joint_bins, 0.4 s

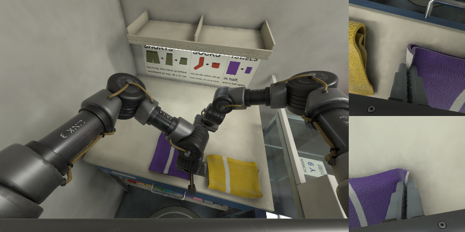R joints 80 22 -113 92 -51 -23 -7, 558 -140 172, 28 11 -95, -26 -95 -18, 4. L joints 79 -15 -118 102 -63 -26 10, 337 -80 172, 13 -14 -98, 26 96 -10, 4. Torso joints 804. Base. Head 0 52. Camera 126 0 832, 62 0 -78, 0 -100 0

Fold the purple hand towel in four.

128 131 128 131 128 127 127 102 128 124 129 125 126 129 129 102 128 128 128 128 128 128
